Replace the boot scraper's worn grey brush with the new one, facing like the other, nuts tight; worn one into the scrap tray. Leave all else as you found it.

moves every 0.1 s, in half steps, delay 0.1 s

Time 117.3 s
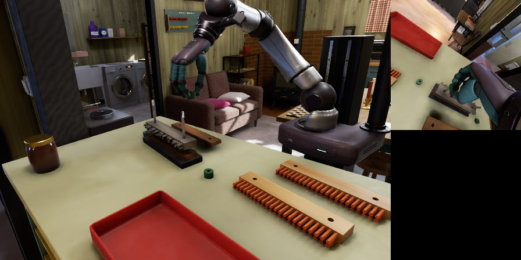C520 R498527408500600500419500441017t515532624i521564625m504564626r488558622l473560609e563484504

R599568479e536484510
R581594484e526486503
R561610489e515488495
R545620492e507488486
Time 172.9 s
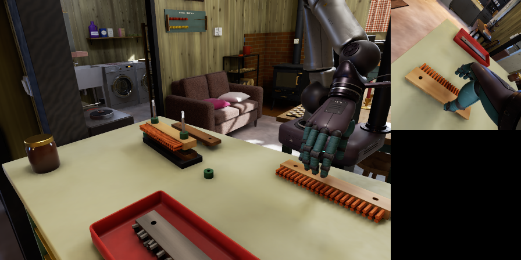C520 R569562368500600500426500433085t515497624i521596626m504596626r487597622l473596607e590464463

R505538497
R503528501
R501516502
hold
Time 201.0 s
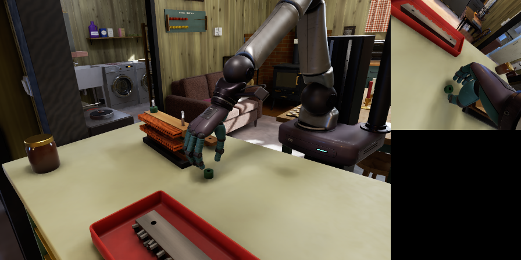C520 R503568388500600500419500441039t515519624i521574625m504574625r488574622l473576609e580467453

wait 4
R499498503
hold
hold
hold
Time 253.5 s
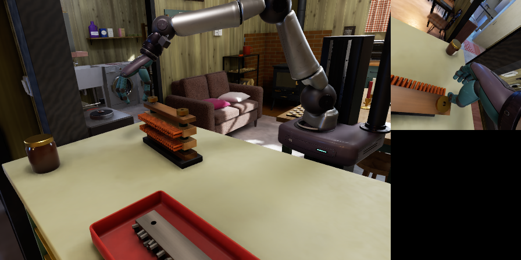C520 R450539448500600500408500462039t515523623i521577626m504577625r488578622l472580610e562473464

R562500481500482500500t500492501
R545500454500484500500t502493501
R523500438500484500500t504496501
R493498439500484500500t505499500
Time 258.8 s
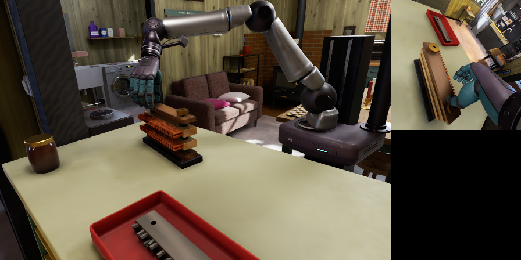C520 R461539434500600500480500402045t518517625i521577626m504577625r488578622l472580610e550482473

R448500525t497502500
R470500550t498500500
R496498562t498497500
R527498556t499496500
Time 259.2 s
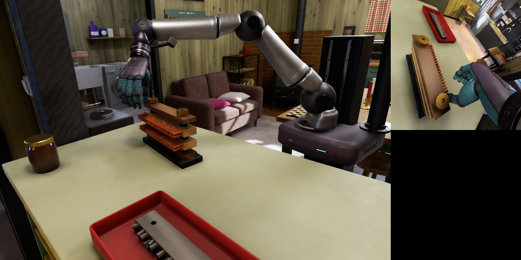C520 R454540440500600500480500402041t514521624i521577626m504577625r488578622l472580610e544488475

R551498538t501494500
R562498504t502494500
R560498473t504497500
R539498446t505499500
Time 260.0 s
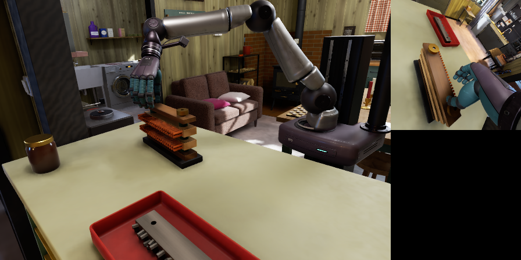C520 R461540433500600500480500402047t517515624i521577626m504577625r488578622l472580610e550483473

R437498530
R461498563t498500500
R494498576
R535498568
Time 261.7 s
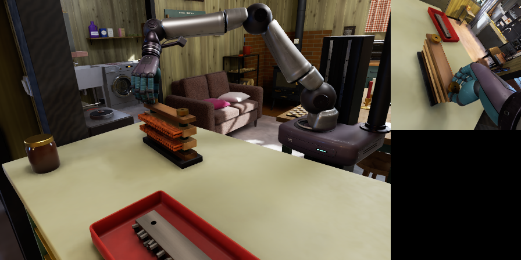C520 R461540447500600500480500402027t515525625i521567626m504567626r488567622l472569610e551482479

Rt502522493i499490497m501496498
Rt503533486i499483493m501492496
R502498499498510501500t503531488i499484494
R501498497498528501500t502531488i499481494m500489497r500497500l500497500
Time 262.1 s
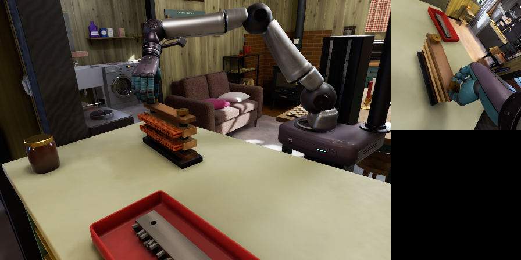C520 R461540447500600500478500402023t516528623i521567625m504567624r488565622l473567610e551482479

R501498497500552500500
R500498496500574500500t502529489i499482495m500490497
R501498497500590500500t502526490i499485495m501491497
R501498497501596502500t501522493i500488497m501493498
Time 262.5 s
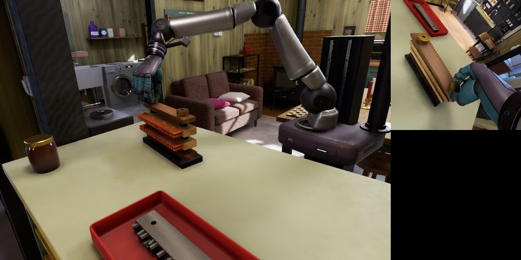C520 R461540447501600500444500417023t516528624i521566625m504567625r488562622l473564610e560475475

R501498497501598502500t501518494i500490497m500495498
R499498498501598502500t501515496i500491498
R499498498499592503500t502513497i499493498m500495498
R500498500499580503500t503512497
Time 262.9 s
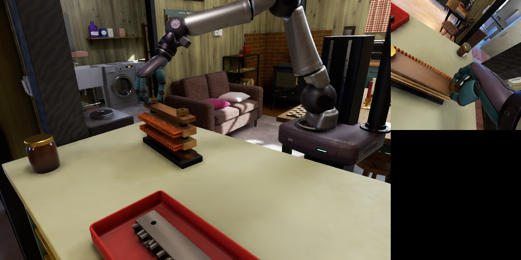C520 R461540446501600500408501460024t513527624i522565625m504567625r488562622l473564610e571469465

R500498500501558502500i499494498
R501498502501534502500t505515496i499493498
Rt505518495i499491497m500494498
Rt506520494i499490497m500493498
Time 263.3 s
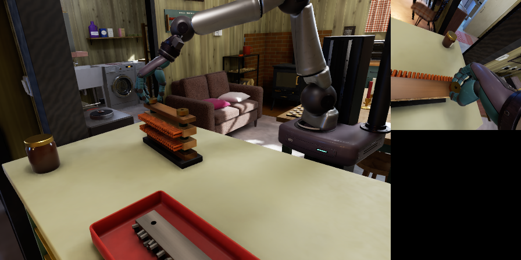C520 R461540446500600500401500485024t513527624i521565625m504567625r488562622l473564610e574468460

Rt505521494
Rt505522494i499488497m500492498r500498500l500499500
hold
Rt505521494r500499500
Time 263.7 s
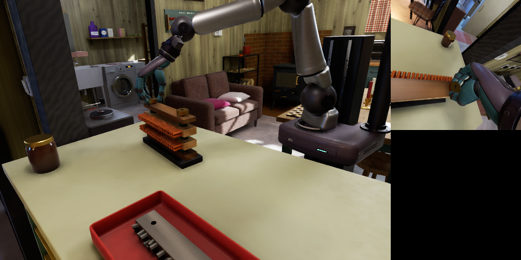C520 R461540446500600500401500485024t514528624i521566625m503567625r488561622l473563610e574468460

Rt502511497i500494498m500496498
R501498502t499500500i500500499m500500499r500501500l500501500
Rt500498500i500502500m500502500r500503500l500503500
Rt500496500i500504500m500504500r500506500l500505500
Rt501492499i500509500m500509500r500514500l500512500
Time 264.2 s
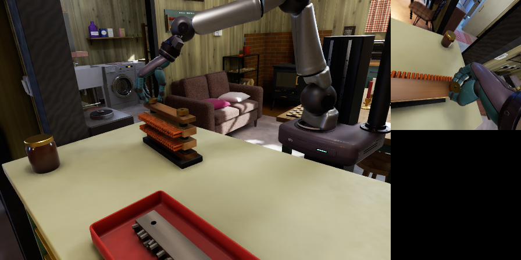C520 R461540446500600500401500485028t514525624i521567625m503569625r488562622l473565610e574468460

Rt501492500m501507500r500513500l500511500
Rt501495500m501504500l500509499
hold
R503500501500486500500
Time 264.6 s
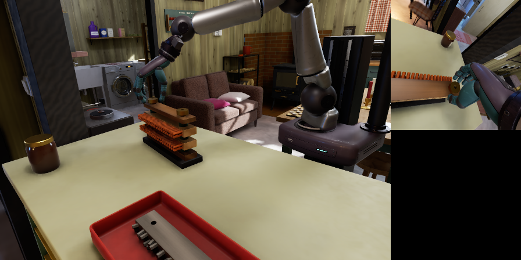C520 R461540446500600500401500486043t515517624i522576625m504576625r487576622l473577609e574468460

R503500501500464500500l500501500
R504500503500438500500
R502498504500412500500t500501500
R502498504500396500500
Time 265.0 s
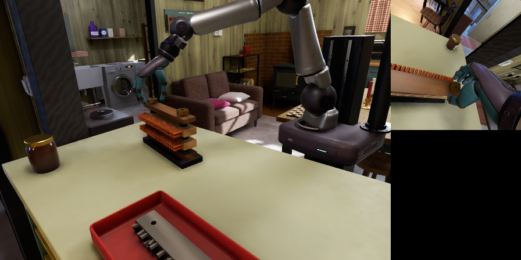C520 R461540446500600501407500463044t515517624i522576625m504576625r487576622l472578609e571469466

R502498504497386499500
R502498504497392499500
R502498504497406499500
R504498503498432501500
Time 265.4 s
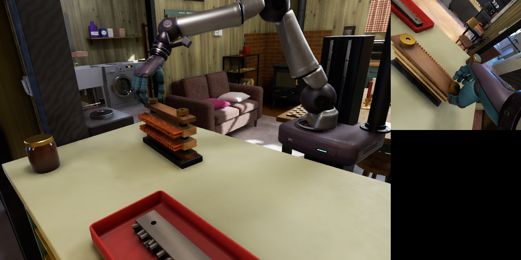C520 R461540447500600501448501415043t515518624i522576625m504576625r487576622l472578609e558477476

R504498503498462501500
hold
hold
hold
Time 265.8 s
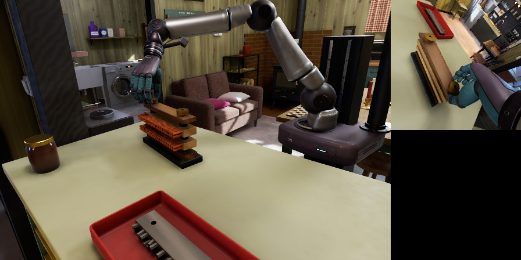C520 R461540447500600500469500405043t515518624i522576625m504576625r487576622l472578609e554480478

Rt500505500i499494500m500494500r500494500l500493500
Rt500503500i499498500m500499500l500494500
Rt501517497i499492499m500496499r500495500l500495500
Rt500503500i500495500m500495500r500495500l500495500
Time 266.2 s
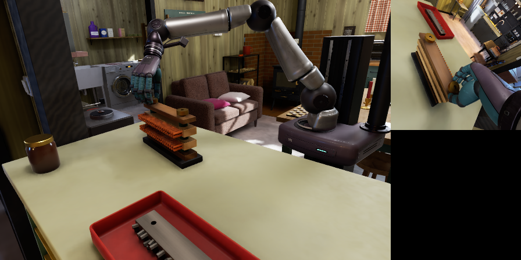C520 R461540447500600500469500405033t515524624i521572625m504573625r488571622l472572609e554480478

Rt500498500m500496500r500495500l500495500
R504498498500498500500t499495501i501502501m500496501r500495500
Rm500495500l500498500
Rt501514497i500492498m500497499
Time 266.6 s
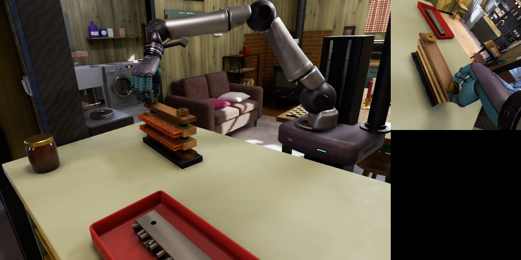C520 R461540447500600500469500405032t515522624i521570626m504568626r488565622l472568609e554480478

Rt503532490i499482495m500493497r500498500l500498500
Rt505541482i499477492m500490495
R502498499500504500500t504532488i499483494m500491496
R503498496500518500500t503525491i499484495m500491497r500498500l500498500
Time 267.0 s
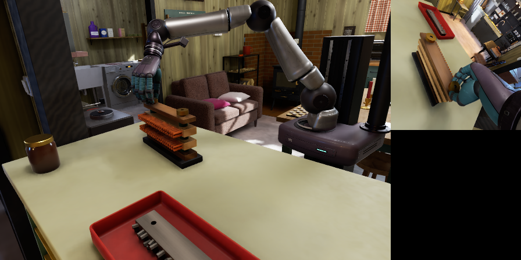C520 R461540447500600500469500405024t515528623i521567625m504567625r488563622l472566609e554480478

R503498496500536500500
R503498496500558500500t503526491
R501498497500574500500
R501498497501584502500t506525492i499486496m501492498
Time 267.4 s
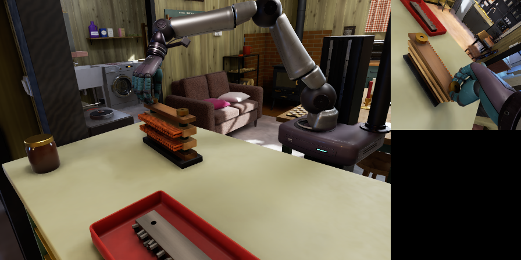C520 R461540447501600500444500417024t512527624i521566625m503567625r488562622l472564609e561475475

R499498498501588502500t507523493i499487497m501493498
R499498498501590502500t507521494i499489497
R499498498499590503500t507519494i499490497
R500498500499590503500t508518496i499491498m500494498
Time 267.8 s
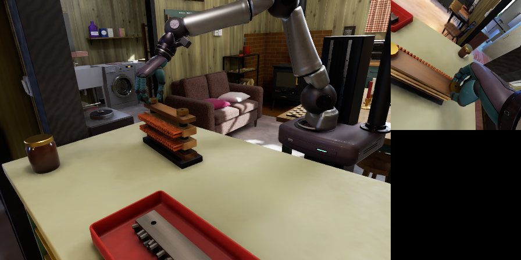C520 R461540446501600500410501456025t511526624i521566625m504567625r488562622l472564609e570469466

R500498500501588502500t509516496i499492498
R500498500501578502500
R501498502501564502500t510516496i499493498
R501496506501542502500t505515496
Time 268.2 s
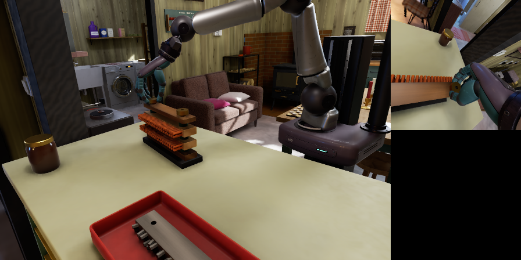C520 R461540445500600500400500500023t515528624i521564625m504568625r488562622l472564609e574468457

Rt505517495i499493498m500491497
Rt505518495
hold
hold
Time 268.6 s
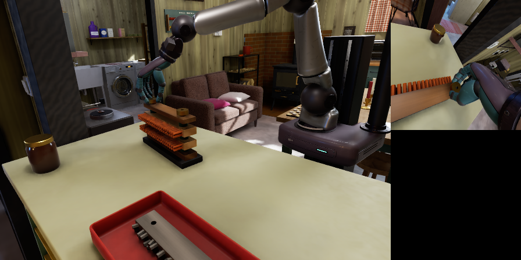C520 R461540445500600500400500509023t514529624i521564625m504569626r488562622l472564609e575468455

Rt504513496i500495498m500492497
R502496508t501504499i500498499m500497499
Rt500499500i500501500m500501500r500501500l500501500
R502494508t500497500i499503500m500503500r500504500l500504500
R501482506t500495500i499505500m500505500r500506500l500506500
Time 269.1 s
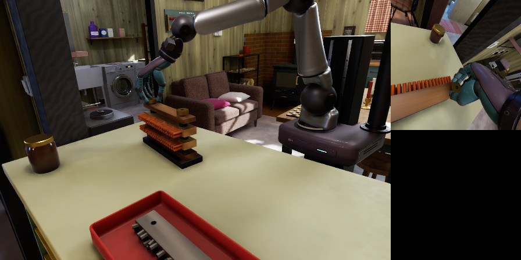C520 R461540446500600500400500510026t515527624i522565625m504570626r488562622l472565609e575468455

R501468506t500482500i499518500m500516499r500517500l500519500
R505442506i499521500m500513500
R513422509i500515500m500508500r500513500l501512500
R530418521t500496500i500503500r500508500l501504500
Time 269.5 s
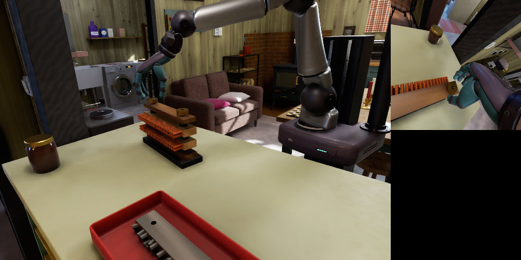C520 R461533447500600500401500510058t515511624i520585625m504584625r487578622l472583609e577467455

R547428533l500503500
R549450537
R541468529
R524484517
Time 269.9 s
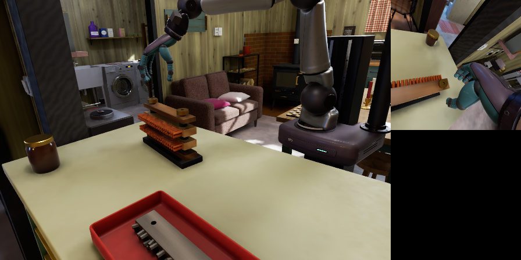C520 R468522452499600500401499510061t515509624i521585625m504585626r487584622l472587609e585465459

hold
hold
hold
hold
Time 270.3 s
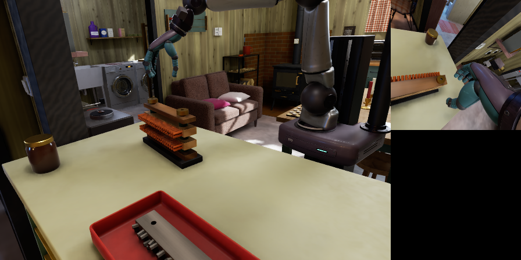C520 R470521453500600500401500510061t515509624i521585625m504585626r487584622l472587609e586465459

hold
R501500502
hold
hold
